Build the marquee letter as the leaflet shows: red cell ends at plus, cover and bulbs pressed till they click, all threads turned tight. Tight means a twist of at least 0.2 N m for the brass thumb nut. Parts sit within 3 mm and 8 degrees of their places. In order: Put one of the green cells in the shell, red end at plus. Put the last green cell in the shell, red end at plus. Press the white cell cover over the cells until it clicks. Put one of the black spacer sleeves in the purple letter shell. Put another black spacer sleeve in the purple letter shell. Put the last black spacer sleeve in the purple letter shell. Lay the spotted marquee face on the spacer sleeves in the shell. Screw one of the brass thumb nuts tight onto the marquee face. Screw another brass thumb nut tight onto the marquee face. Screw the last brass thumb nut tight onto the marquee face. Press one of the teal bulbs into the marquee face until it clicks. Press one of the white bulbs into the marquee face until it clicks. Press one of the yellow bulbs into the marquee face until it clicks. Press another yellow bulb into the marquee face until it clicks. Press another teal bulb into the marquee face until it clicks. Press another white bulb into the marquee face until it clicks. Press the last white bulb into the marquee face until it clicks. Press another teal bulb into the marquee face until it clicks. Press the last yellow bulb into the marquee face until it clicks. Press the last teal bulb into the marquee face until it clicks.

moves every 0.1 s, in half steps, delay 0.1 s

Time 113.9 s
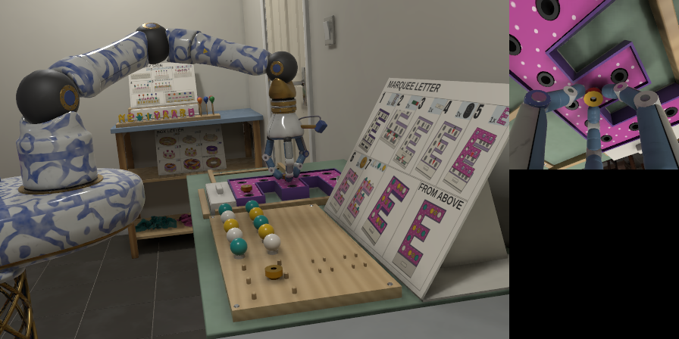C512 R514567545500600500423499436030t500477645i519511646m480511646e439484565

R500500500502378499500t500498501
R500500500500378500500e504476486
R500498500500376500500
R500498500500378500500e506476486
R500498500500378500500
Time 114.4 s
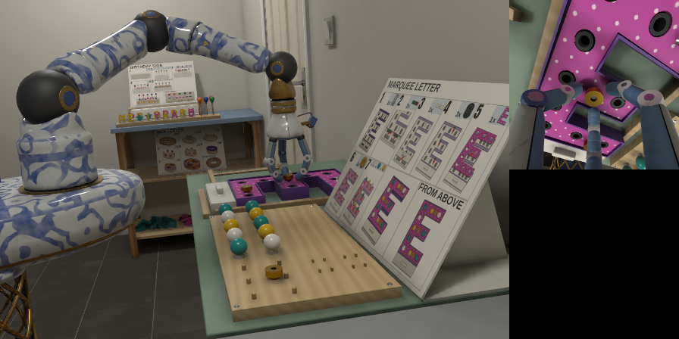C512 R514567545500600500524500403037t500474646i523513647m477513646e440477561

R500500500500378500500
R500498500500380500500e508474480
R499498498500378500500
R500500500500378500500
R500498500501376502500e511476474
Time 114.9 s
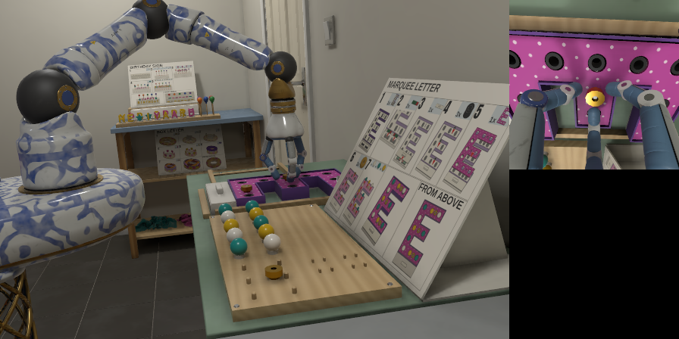C512 R514567545500600500598500479037t500474646i523513647m477513646e441470556

R500498500500378500500
R500500500500378500500
R500498500500380500500e513476473
R500498500500380500500
R500500500500378500500
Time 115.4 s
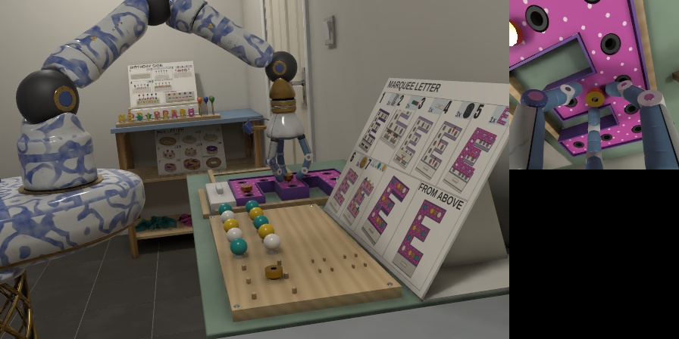C512 R514567545500600500562500578037t500474646i523513647m477513646e444463549

R502500499500378500500e514482470
R500498500500378500500t500502500i498499500m501499500
R498498501500380500500i496498499m503499500
R500498500500382500500t500507498i490494496m509495497
R500500500500398500500t500501500i499499500m501500500e510490477
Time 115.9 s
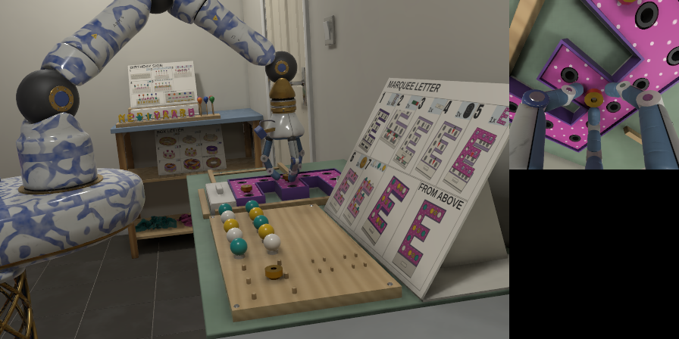C512 R514567545500600500457500590032t500476646i520512646m479512646e448457540

R500500500500420500500t500499501i503501501
R500500500500456500500i505503502
R500498500500484500500
Rm499500501
hold
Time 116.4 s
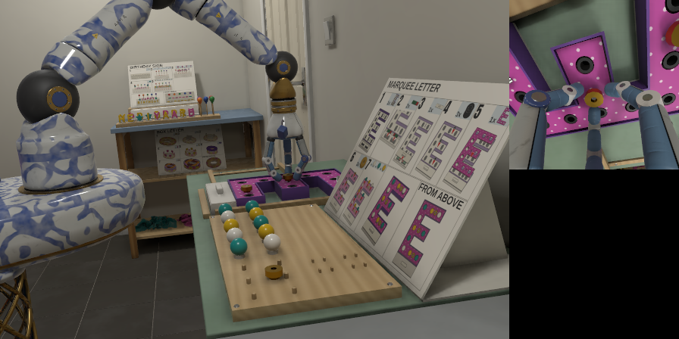C512 R514567545500600500420500560032t500476647i521512647m479512646e450456536

Rt500503500i498499500m501499500
R500500500500502500500t500506500i496498500m504497500
R500502500500508500500i496498500m505497500
R500500500500532500500i496497500
R500500500500562500500t500503498i497498498m503499498
R500500500500590500500t500508496i491495495m508495495e488514529
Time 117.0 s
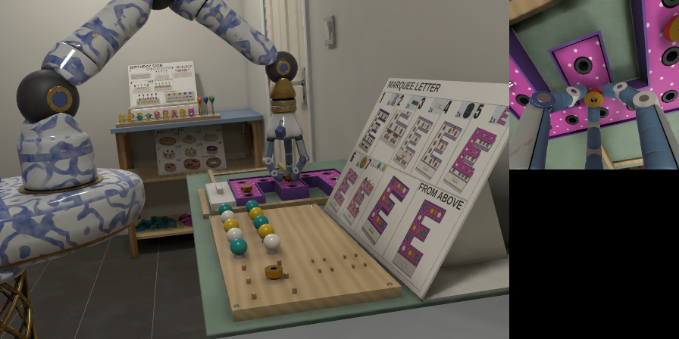C512 R514567545500600500426500568024t500480647i518510647m482510647e449456537

R500500500500610500500t500512494i486492492m514492492
R500500500500620500500t500515493i482491490m517489490
R500500500500622500500t500518491i478490487m521486486
R500498500500622500500e486522537
R500498500500622500500t500516492m520486487
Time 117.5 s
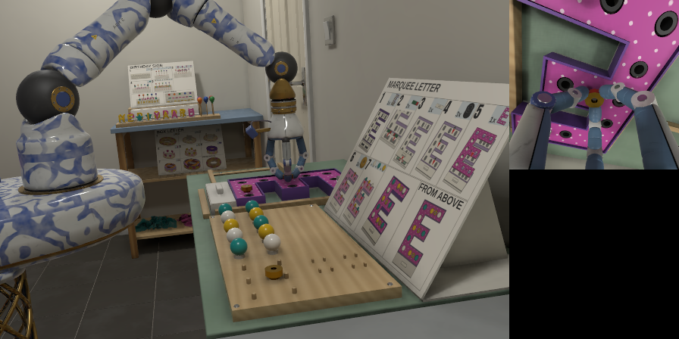C512 R514567545500600500514500599018t500484645i516507645m485510645e446460544

R500498500500622500500t500515492i479492488m519486487
R501498497500622500500i480492489m518486488e487526532
R501500497500624500500t500514492i481493489
R500498500500622500500t500514493m518487489
R500498500500622500500i481493490e489528526
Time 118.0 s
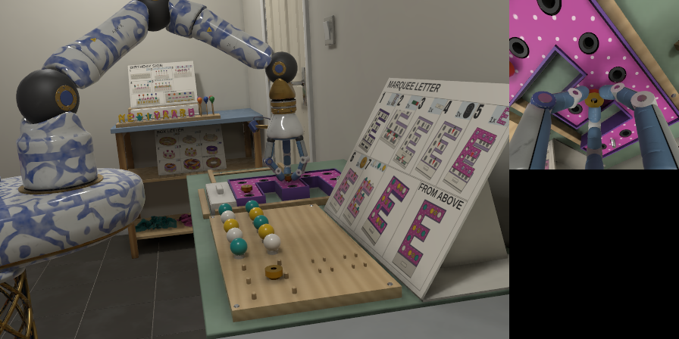C512 R514567545500600500595500531018t500484645i515508645m484510645e443466553

R500500500500622500500i481493489m518487488
R499498498500622500500
R499498498500622500500e492528523
R499500498498622501500
R500500500500620500500
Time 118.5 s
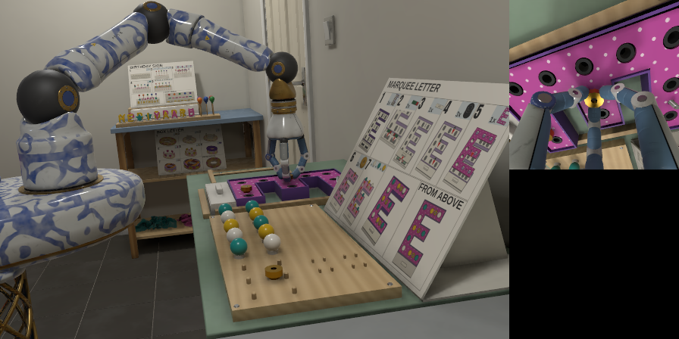C512 R514567545500600500562500421018t500484645i515508645m484510645e441475560

R500498500500624500500e491528518
R499498498500622500500
R498500501500622500500e493530517
R500500500500622500500i481494490
R500498500497622499500
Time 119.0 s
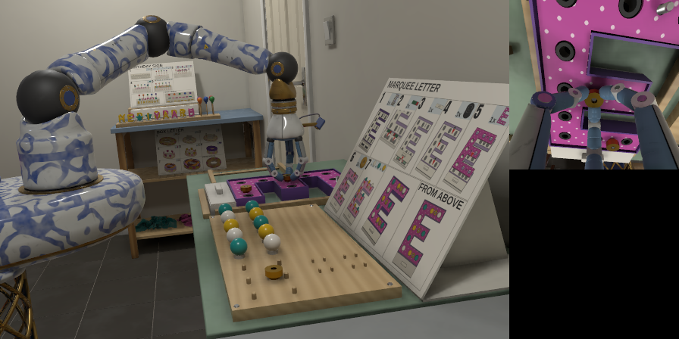C512 R514567545500600500467500406018t500484645i515508645m484510645e439481563

R500500500498622501500e495526512
R500500500500622500500
R499498498500618500500e494522510
R500498500500604500500
R500500500500578500500t500510495i486495493m514490492
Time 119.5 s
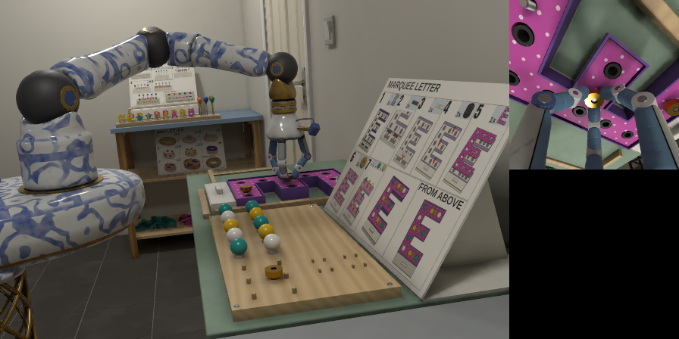C512 R514567545500600500401500487018t500484645i514509645m484509645e438487566

R500498500500548500500t500503499i495498498m505497498e500514504
R500498500500514500500t500499500i501500500m500501500
R500498500500474500500t500499500i501501500m499500500
R500498500500438500500t500498500i501501500m499500500
R500498500500408500500t500498500i502501500m499501500e500486496
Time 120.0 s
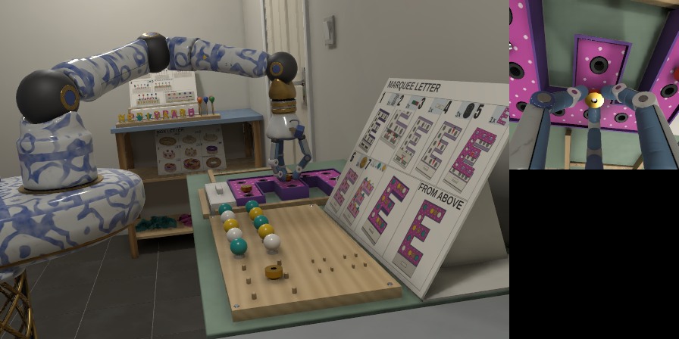C512 R514567545500600500401500517022t500482646i516510645m482510646e438489567

R500498500500386500500t500494500i505502500m496503500
R500500500500380500500t500493500i505503501m495504500e501480493
R499500498500378500500i505502501
R500498500500376500500m499501500e502478490
R500498500500376500500
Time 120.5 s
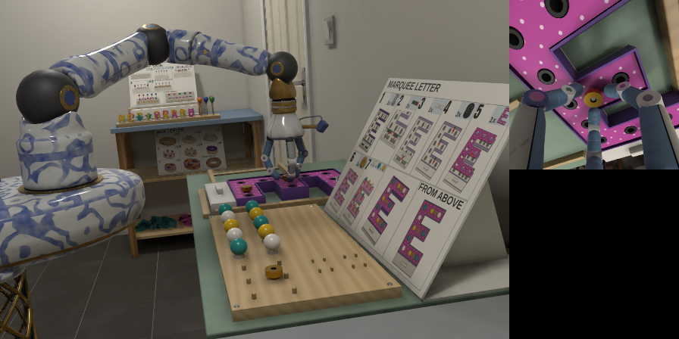C512 R514567545500600500431500428035t500474646i521513646m477514646e439484565

R500500500500378500500e503478489
R500498500500378500500i501501500
R500498500500378500500e504474486
R500500500500380500500
R500500500500380500500e507474483
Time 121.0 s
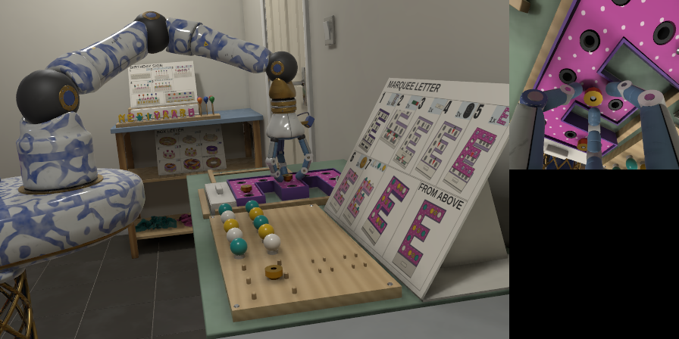C512 R514567545500600499535499406037t500474646i523513646m477514646e440477562

R500498500500376500500
R500498500500378500500e508474480
R499500498501378502500
R500500500501376502500e510474477
R502498499500376500500
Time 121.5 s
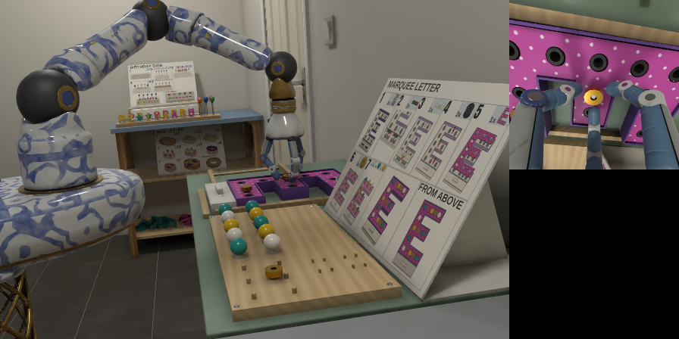C512 R514567545500600500599500489037t500474646i523514646m477514646e442470556

R500498500500378500500
R499498498500380500500e510476472
R500498500500378500500
R501500502500378500500
R500500500500380500500e512480471
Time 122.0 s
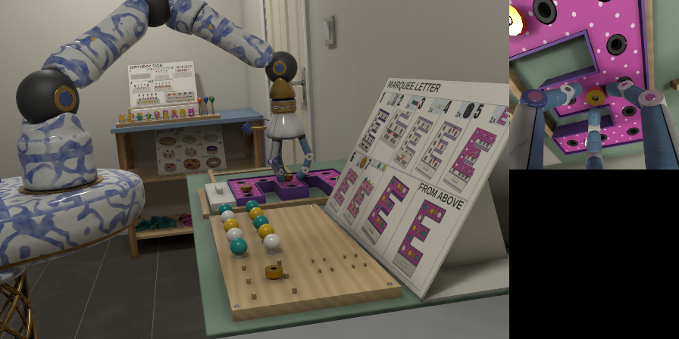C512 R514567545500600500553500585037t500474646i523514646m477514646e444463549

R500500500500378500500t500501500i498499500m501499500
R500498500500378500500t500502500i497498499m503498499
R500498500500382500500t500509497i488493495m511493495e512482471
R500498500500398500500t500501500i499499500m501499500
R498500501500420500500t500506498i492495497m508496497
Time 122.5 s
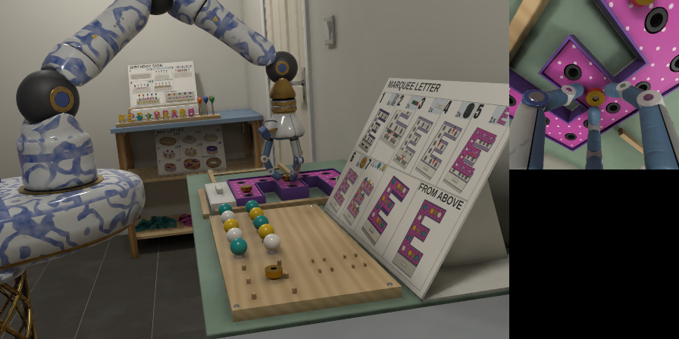C512 R514567545500600500448500586028t500477645i519511645m481511645e448458540

R499500498500454500500t500496502i504502502m495503503
R499500498i504502502m496503502
Ri506503503m495503503
Ri503501501m498501501
Rt500502500i498499500m502499500
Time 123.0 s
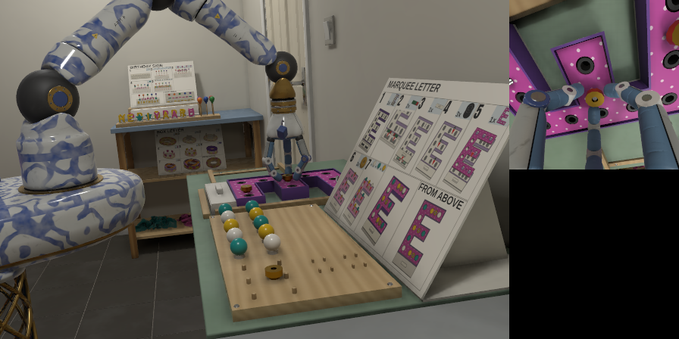C512 R514567545500600500420500560032t500476646i521512647m479512646e449456537

R498500501500502500500t500505500i495497500m505497500
R498502501500508500500
R498502501500532500500t500505500i496498500m504498500
R500502500500562500500t500505498i493496496m507496496
R499500498500590500500t500510495i486492492m514492492e488516529
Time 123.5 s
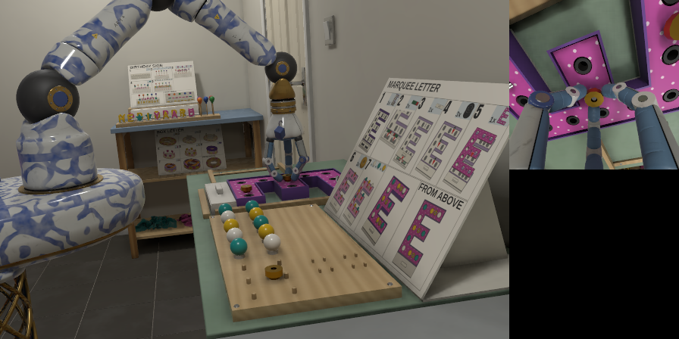C512 R514567546500600500427500568024t500480647i517510647m482510647e449456538

R500500500500610500500t500512494i485492491m515491491
R500498500500620500500t500512494i484492491m516490491
R500498500500622500500t500514493i481492490m518488489e486520534
R500498500500622500500t500515492i479491488m519487488
R500498500500624500500m519486488
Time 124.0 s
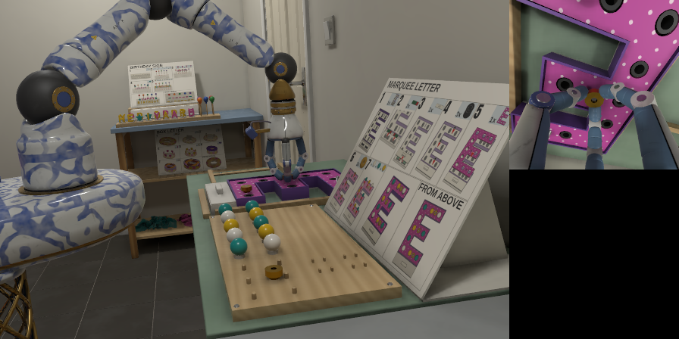C512 R514568545500600500514500599019t500483645i516507645m485510646e446461546

R501498497500622500500i479492489e487526532
R501498497500620500500i479492488
R500498500500620500500t500515492m519485487
R500498500500620500500e487528527
R500498500500622500500
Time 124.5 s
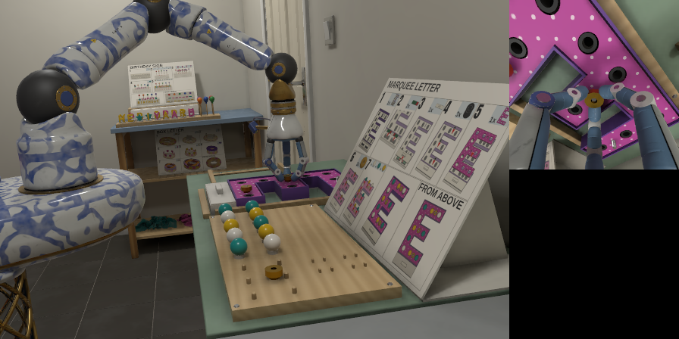C512 R514568545500600500595500531018t500483645i515507645m485509646e443467554

R500498500500622500500
R499498498500622500500e492528523
R499498498500620500500
R498498501500620500500i479493488
R499498498500622500500e492530520
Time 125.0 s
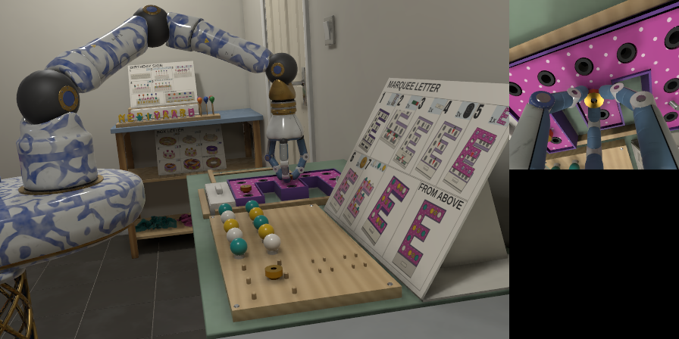C512 R514568545500600500570500429018t500483645i515507645m484509646e440475560

R499498498500622500500
R500498500500624500500
R500498500500620500500e494526514
R500498500498620501500
R498498501498622501500
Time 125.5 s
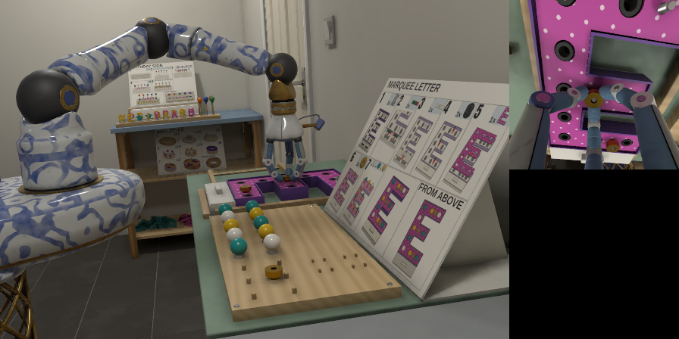C512 R514568545500600500466500406018t500483645i514508645m484509646e439482564

R499498498500622500500e494522510
R499498498499620498500
R500498500499618498500e496524509
R500498500500602500500
R500498500500582500500t500512495i484494492m515488491
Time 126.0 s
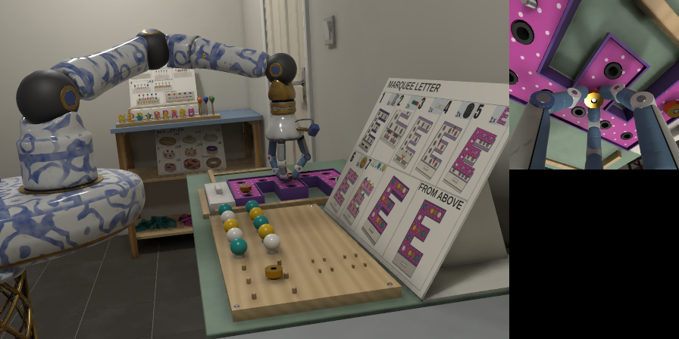C512 R514568545500600499401500486018t500483645i514508645m484509646e438488567

R500496500500548500500t500504499i494498498m505496498
R500496500500514500500t500499500i501500500m499500500
R500496500500472500500i501501500m499501500e500498500
R500496500500438500500t500499499i501501499m499501499
R500496500500408500500t500498499i501501499m499501499e502484495
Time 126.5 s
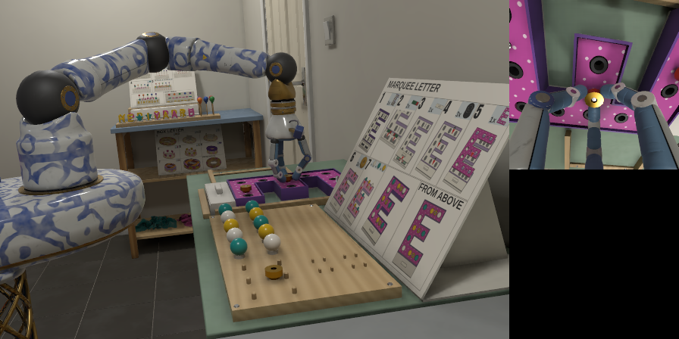C512 R514567545500600500402500517023t500481646i516509646m482510646e438489567

R500498500500388500500t500494500i505503500m496503500
R500498500500378500500t500494501i506503501m495503501e501480493
R499500498500378500500i505503501
R500500500500378500500t500498501e504480491
R500500500500378500500
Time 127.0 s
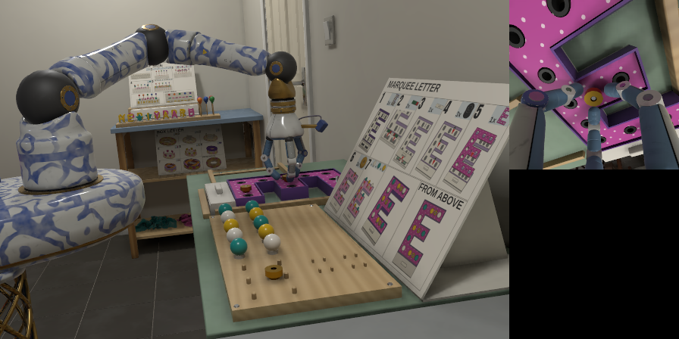C512 R514567545500600500431500428035t500475646i522512646m478513647e438484565

R500498500500376500500t500499500e505476488
R499498498500376500500t500499500
R500500500500378500500e506476486
R500500500500378500500
R500498500500380500500e507476483
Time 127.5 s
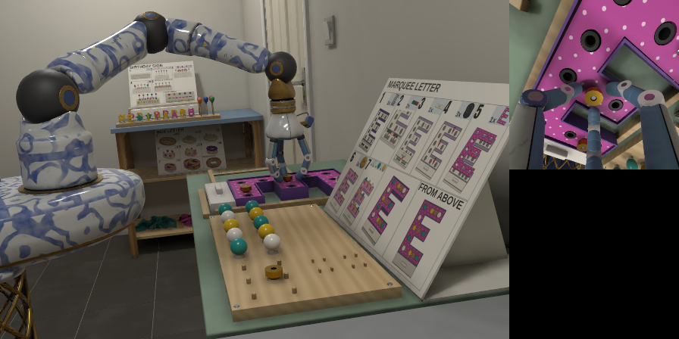C512 R514567545500600500535500406037t500473646i523513646m477513647e439477562

R500498500500378500500
R500500500500378500500
R500500500500378500500e509474479
R500498500498380501500
R500498500498380501500
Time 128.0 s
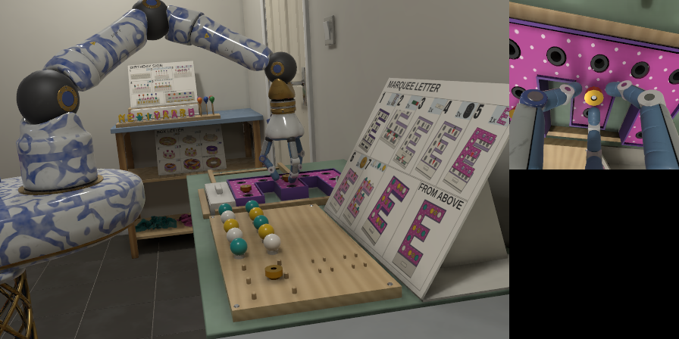C512 R514567545500600500600500490037t500473646i523513646m477513647e441470556

R500498500501378502500e511474474
R500498500501378502500
R500500500500378500500
R499500498500378500500e512478471
R500498500500380500500
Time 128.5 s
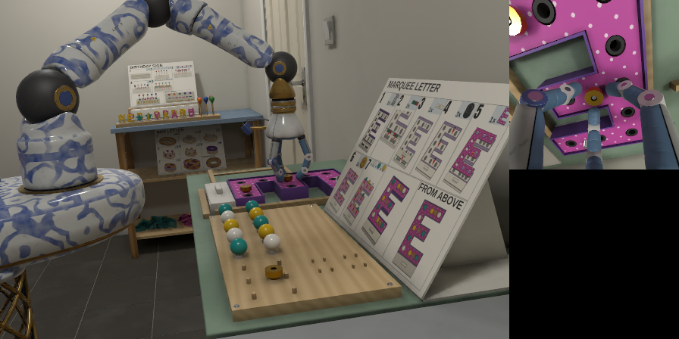C512 R514567545500600500553500585037t500473646i523513646m477513647e444463549

R501498502500378500500t500502500i499499500m502499500
R500498500500378500500t500504499i495497498m506496498e513480468
R499500498500382500500t500502500i499499500m502499500
R500500500500398500500t500505498i494497498m507496497
R500500500500422500500t500500501i501501501m498501501
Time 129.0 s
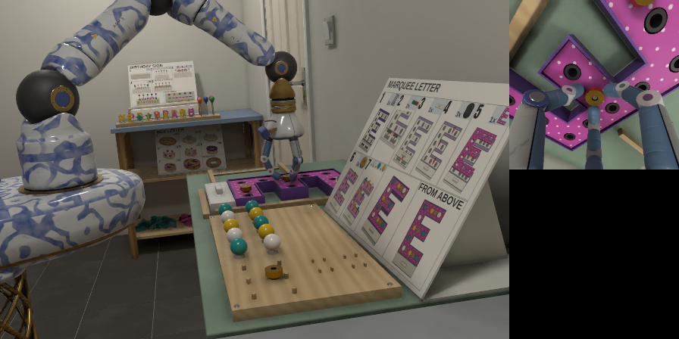C512 R514567545500600500448500585030t500476646i520511645m480511646e448458541

R500498500500456500500t500499501m498501501
R499500498500484500500
R500500500
hold
hold
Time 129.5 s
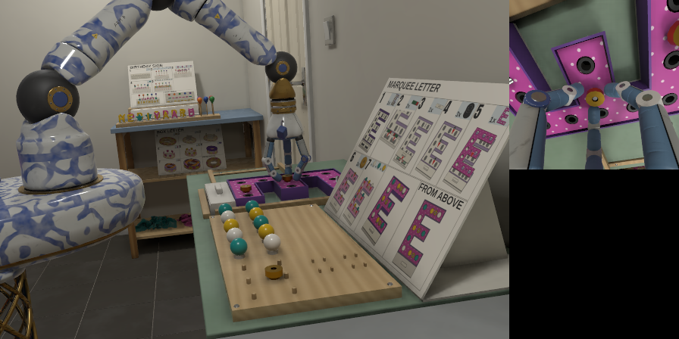C512 R514567545500600500420500560032t500476647i521512646m479512647e449456537

hold
R497502499500502500500t500505500i496498500m505498500
R497504499500508500500
R498502501500532500500t500505500i496498500m505497500e493508517
R500500500500560500500t500502499i498499499m503498499
R500500500500590500500t500507496i491495495m510494494
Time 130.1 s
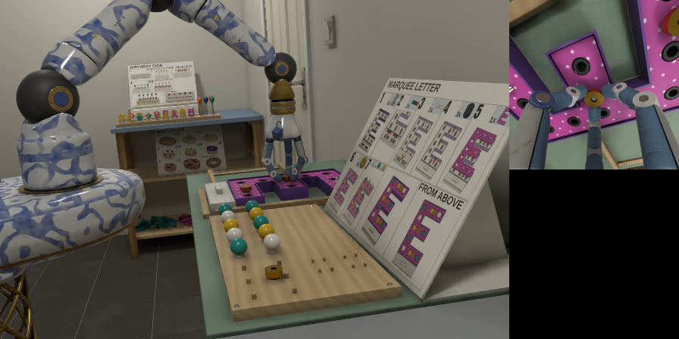C512 R514568546500600500431500573023t500480647i517510646m483510647e449457539

R499500498500610500500t500513493i485491491m516490490
R500500500500622500500t500515493i482490490m518489489e486522537
R500498500500622500500t500517491i478489487m521486486
R500498500500622500500t500518491i477490486m522485485
R500498500500622500500m522484485e485524533
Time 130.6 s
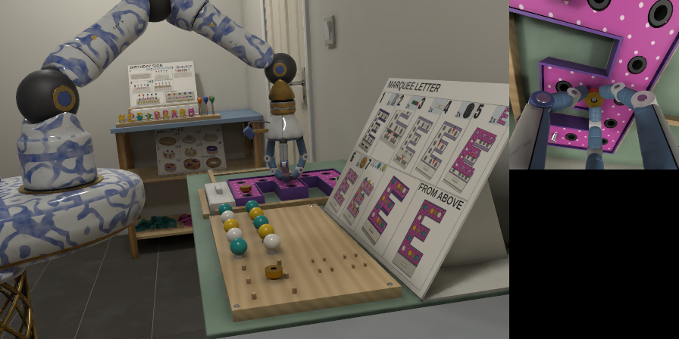C512 R514568545500600500525500597018t500483645i516507645m486510645e445461547

R500498500500622500500
R500498500500622500500m521484485
R501498497500624500500e488528529
R499498498500622500500t500517491i478491487m520485486
R500498500500622500500
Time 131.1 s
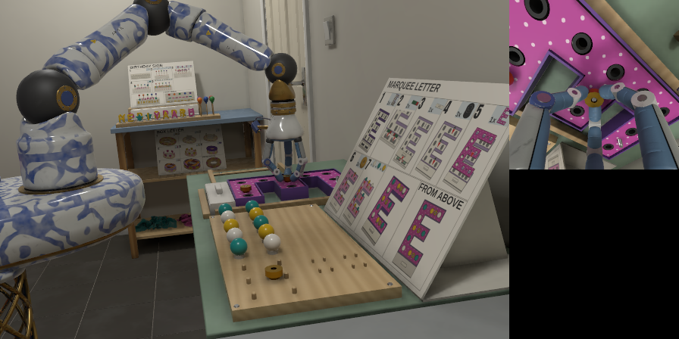C512 R514568545500600500598500520018t500483645i515507645m486510645e442468554

R500498500500622500500e490528523
R499498498500622500500
R498498501500622500500i478492487m520484486e489528522
R499498498500622500500
R499498498499622498500e491528518
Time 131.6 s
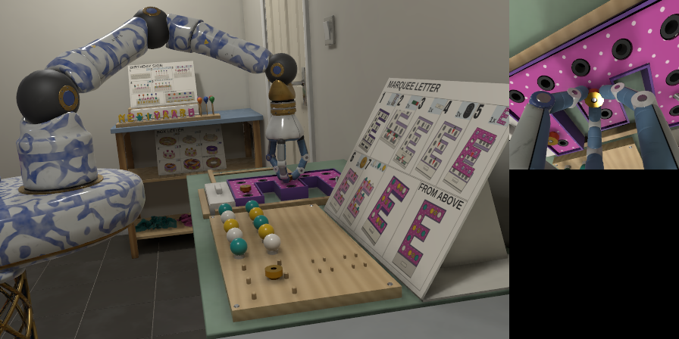C512 R514568545500600500561500421018t500483645i515508645m485510645e440475560

R499498498499622498500
R499498498500622500500e495530516
R499498498500620500500
R500498500500622500500
R497496499500622500500e497524511
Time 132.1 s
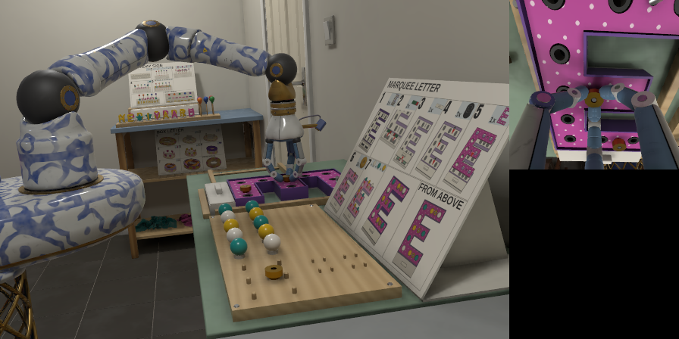C512 R514568545500600500457500410018t500483645i515508645m485509645e439483564

R499496498500624500500
R500498500500622500500
R500496500500618500500e497522508
R500496500500602500500
R500498500498580501500t500512494i483494491m516488490
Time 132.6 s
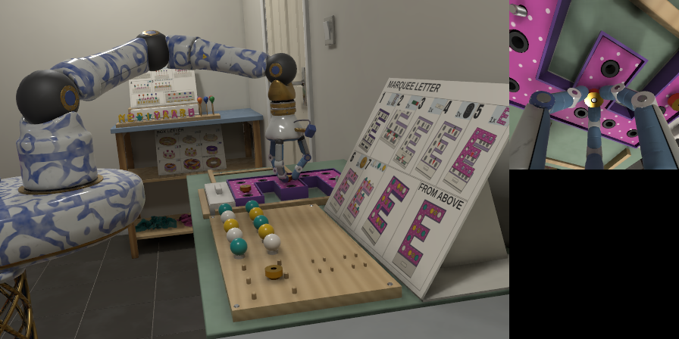C512 R514568545500600500400500497018t500483645i515508645m485509646e438488567

R499496498500548500500t500504498i494498497m506496497
R499494498500514500500t500499500i501500500m499500500
R500492500500472500500t500499500i501501500m499500500e498500501
R500494500500438500500t500499500i501501500m499501500
R498498501500408500500t500498500i502501500m499501500
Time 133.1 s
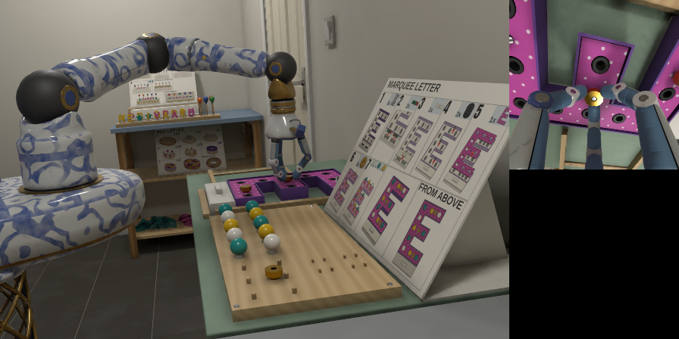C512 R514567545500600500401500511023t500480646i516509645m482510646e438490567

R500498500500388500500t500495500i505502500m496503500e501478493
R500498500500378500500t500494500i506503501m495503500
R500500500500376500500e503480492
R500500500500378500500t500497501
R500500500500380500500i501501501
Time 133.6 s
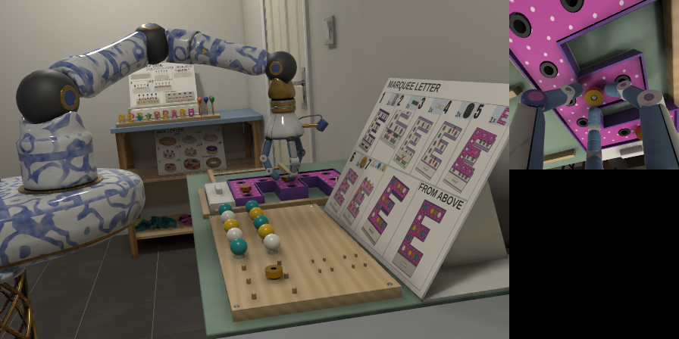C512 R514567545500600500439500420035t500474646i522512646m478513646e438484565

R500498500500378500500e503478489
R499498498500378500500
R500500500500378500500
R500498500500378500500e505472484
R500498500500376500500
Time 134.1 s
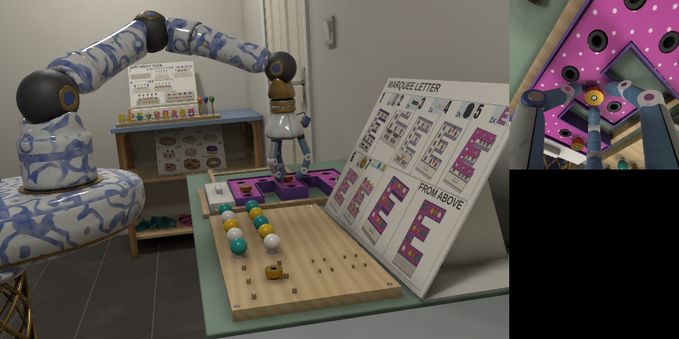C512 R514567545500600500545500411037t500473647i523513647m477513646e439477562

R500498500500380500500e507476483
R500500500500378500500
R500500500500378500500
R500498500500378500500e510474477
R500498500500378500500
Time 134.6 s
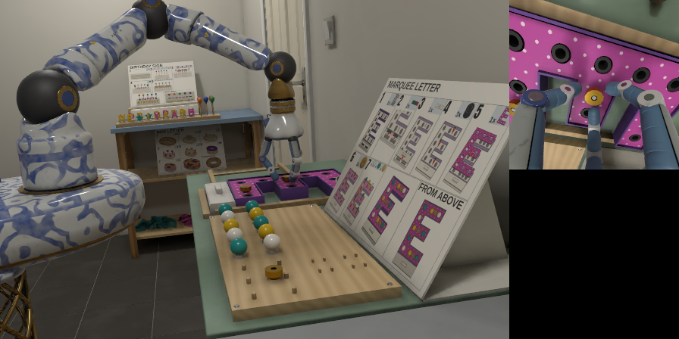C512 R514567545500600500600500501037t500473647i523513647m477513646e441470557

R500500500498378501500
R500498500498378501500e511476474
R500498500500378500500
R500500500501380502500e513478473
R500500500501380502500
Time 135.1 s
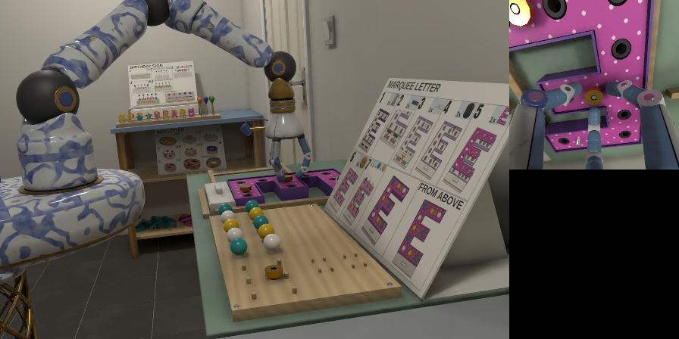C512 R514567545500600500544500590037t500473647i523513647m477513646e444463549

R500498500500378500500t500503500i498499500m502499500
R499498498500378500500t500505498i494497498m505497498e511480469
R500498500500382500500t500502500i499499500m501499500
R501500502500398500500
R500500500500420500500
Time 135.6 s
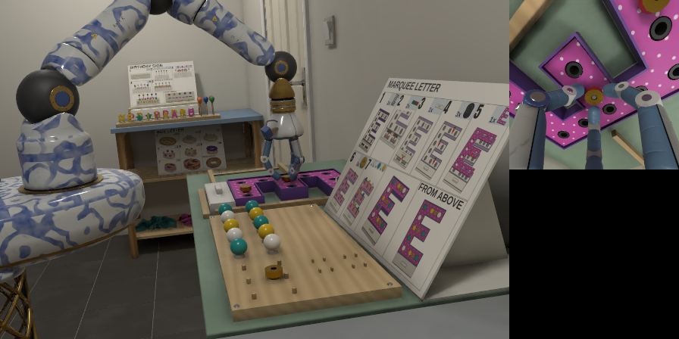C512 R514567545500600500434500575032t500476646i521511646m479512646e448457540

R499498498500456500500
hold
R500500500500498500500
hold
Rt500503500i497499500m502499500
R499502498500502500500t500505500i495498500m504498500
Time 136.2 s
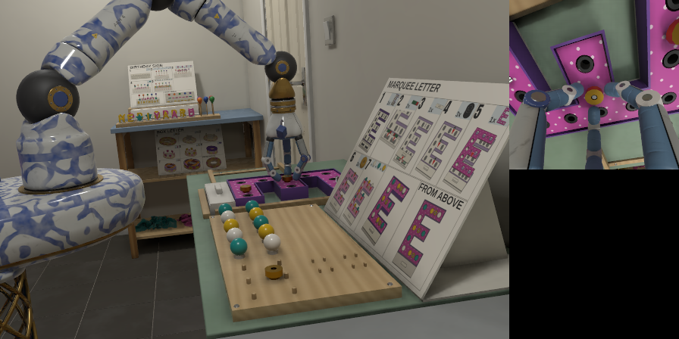C512 R514567545500600500420500560033t500476647i521512647m479512646e449456538

R499506498500508500500t500505500
R499504498500522500500t500505500i495497500m504498500e496508514
R500502500500540500500t500505500i496497500m504498500
R500500500500560500500t500501499i499499499m501499499
R500500500500572500500t500510495i487494493m512492494
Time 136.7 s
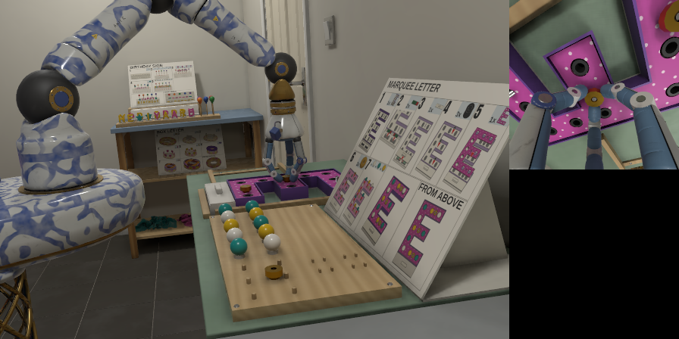C512 R514568545500600500435500576022t500481647i516509647m483511647e448457540

R500500500500578500500t500518490i477488485m521487486
R500500500500580500500t500523487i471485480m526484481e489514526
R500498500500578500500t500523487i470485479m527483480
R500498500500578500500i470487479
R500498500500580500500t500522487i469489479m526481480
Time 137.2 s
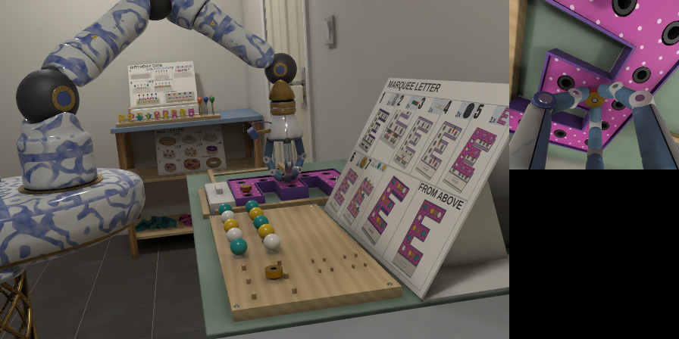C512 R514568545499600500500500600017t500484645i516505646m485511645e446460545

R500498500499580498500e490516523
R500498500500578500500i469490479m526480480
R500498500500578500500
R500498500500580500500e491518521
R500498500500580500500
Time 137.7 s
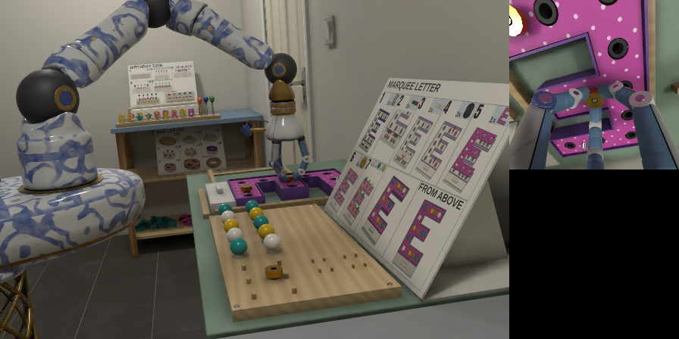C512 R514568545500600499566501575017t500485645i515506645m485511645e444464550

R500498500500580500500i469491479m526479479
R499498498500580500500
R499498498500580500500e491520521
R499498498500580500500
R502498499499578498500
